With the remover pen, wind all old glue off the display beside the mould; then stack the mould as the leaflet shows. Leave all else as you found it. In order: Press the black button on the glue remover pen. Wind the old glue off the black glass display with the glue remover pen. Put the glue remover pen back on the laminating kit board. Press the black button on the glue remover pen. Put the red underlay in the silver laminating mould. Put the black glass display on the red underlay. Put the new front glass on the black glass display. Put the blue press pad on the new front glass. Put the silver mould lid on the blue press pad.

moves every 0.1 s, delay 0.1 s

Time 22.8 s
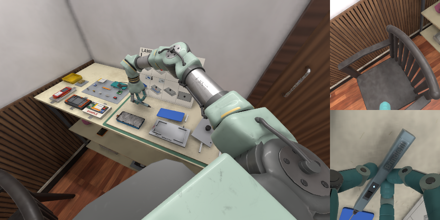C547 R459626391503600507556493582009t500481646i506507643m494507644e512543349 L354559230439558555557484581142t500582647i571459647m429459647e401505262 E467547

R486486491513531499500
R486486491514531501500
R486487491514531502500
R486487491515531503500e483497492
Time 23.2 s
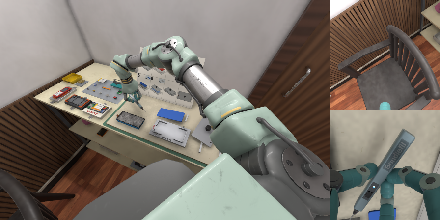C547 R454622388509598519581482556009t500481646i506507643m494507644e508539346 L354559230439558555557484581142t500582647i571459647m429459647e402505262 E467547

R486488491515531503500
R487489491516531504500
R486490490516530505500
R486490491516530507500
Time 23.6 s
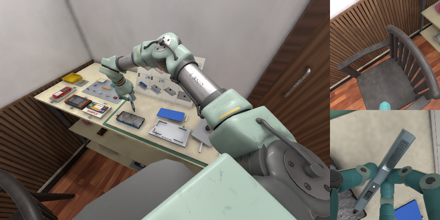C547 R449618386514594532595478521009t500481646i506507643m494507644e502537343 L354558230439558555557484581142t500582647i571459647m429459647e402505263 E467547

R486490491517529508500
R486491491517528509500
R487492491517527509500
R488493492516525509500
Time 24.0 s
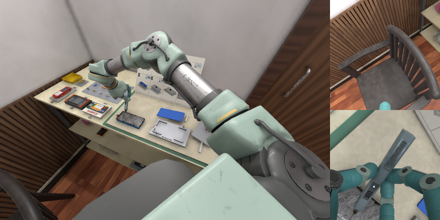C547 R444615384519588544598487485009t500481646i506507643m494507644e495535339 L354558230439558555557484581142t500582647i571459647m429459647e402505263 E467547

R489493493515522508500e479509488
R494495495510515506500
R498497497
hold
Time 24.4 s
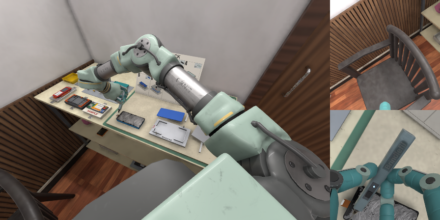C547 R441614382523582552592499462009t500481646i506507643m494507644e491537337 L354559230439558555557484581142t500582647i571459647m429459647e402505263 E467547

hold
hold
hold
hold
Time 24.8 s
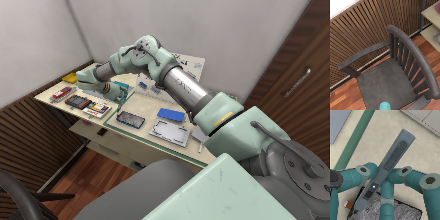C547 R440614382523582553592500461009t500481646i506507643m494507644e491537336 L354559230439558555557484581142t500582647i571459647m429459647e402505263 E467547

hold
R502499500
hold
hold
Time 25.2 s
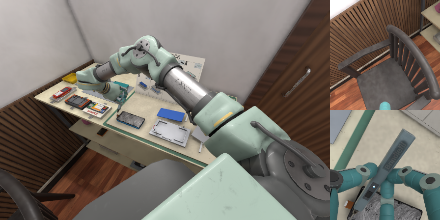C547 R440614382523582553592500461009t500481646i506507643m494507644e491537336 L354559230439558555557484581142t500582647i571459647m429459647e402505263 E467547

hold
hold
hold
hold
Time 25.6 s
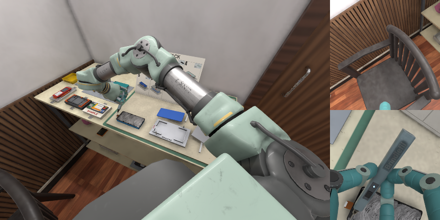C547 R440614382523582553592500461009t500481646i506507643m494507644e491537336 L354559230439558555557484581142t500582647i571459647m429459647e402505263 E467547

hold
hold
hold
hold
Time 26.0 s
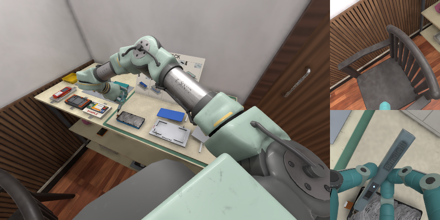C547 R440614382523582553592500461009t500481646i506507643m494507644e491537336 L354559230439558555557484581142t500582647i571459647m429459647e402505263 E467547

hold
hold
hold
R502505499501498503500
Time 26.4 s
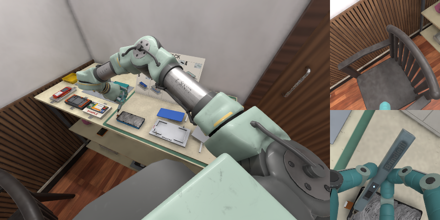C547 R440614382523582553592500461009t500481646i506507643m494507644e491537336 L354559230439558555557484581142t500582647i571459647m429459647e402505263 E467547

R502511499501497506500
R502514499501497506500
R503512499
R504507498500499502500
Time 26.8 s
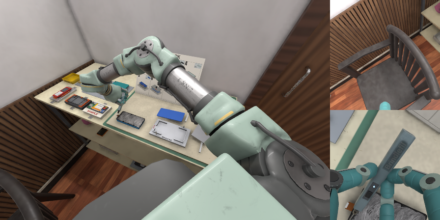C547 R440618382517583554593505463009t500481646i506507643m494507644e494539339 L354559230439558555557484581142t500582647i571459647m429459647e402505263 E467547

R505503497
R507499497
R508498497
R508498497
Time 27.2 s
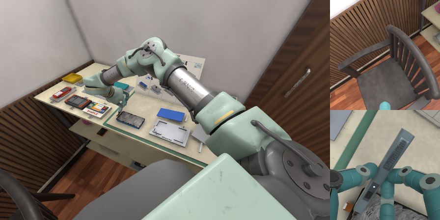C547 R442619381516583554593505464009t500481646i506507643m494507644e496538340 L354559230439558555557484581142t500582647i571459647m429459647e402505263 E467547

R508499497
R508499496
R508499496
R508498496
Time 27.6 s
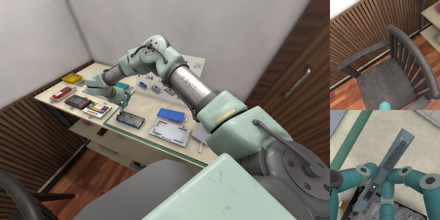C547 R444619381516583554593506464009t500481646i506507643m494507644e497537341 L354559230439558555557484581142t500582647i571459647m429459647e402505263 E467547

R508498497
R508498497
R508499497
R508499497
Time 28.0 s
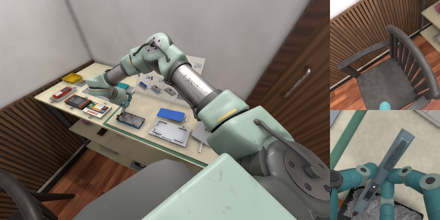C547 R446619380516583554593505464009t500481646i506507643m494507644e499536342 L354559230439558555557484581142t500582647i571459647m429459647e402505263 E467547

R508499497
R508498497
R508498496
R508498496
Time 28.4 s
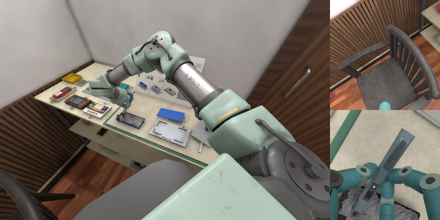C547 R448619379516583554593506464009t500481646i506507643m494507644e501535342 L354559230439558555557484581142t500582647i571459647m429459647e402505263 E467547

R508499496
R508499497
R508499497
R508498497
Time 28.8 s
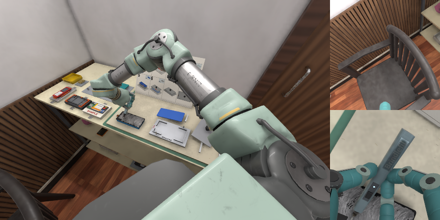C547 R450619378516583554593506464009t500481646i506507643m494507644e502535343 L354559230439558555557484581142t500582647i571459647m429459647e402505263 E467547

R507498496
R507498496
R507499496
R508499497
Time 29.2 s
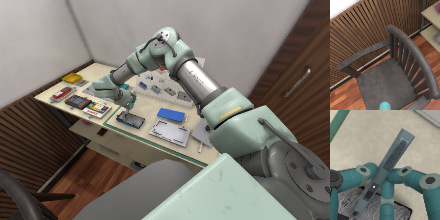C547 R452619377516583554593505464009t500481646i506507643m494507644e504534344 L354559230439558555557484581142t500582647i571459647m429459647e402505263 E467547

R508499497
R508498497
R508498497
R507498497
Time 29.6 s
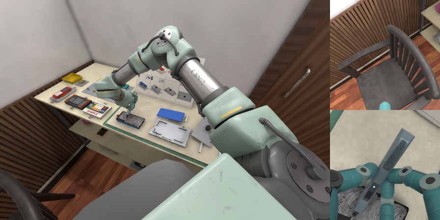C547 R454619376516583554593506464009t500481646i506507643m494507644e506533344 L354559230439558555557484581142t500582647i571459647m429459647e402505263 E467547

R507499496
R507499496
R508499496
R508499497
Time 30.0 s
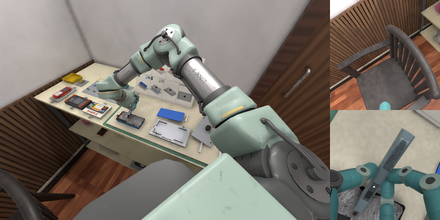C547 R456619375516583554593505464009t500481646i506507643m494507644e507532345 L354559230439558555557484581142t500582647i571459647m429459647e402505263 E467547

R508498497
R508498497
R508498496
R507499497
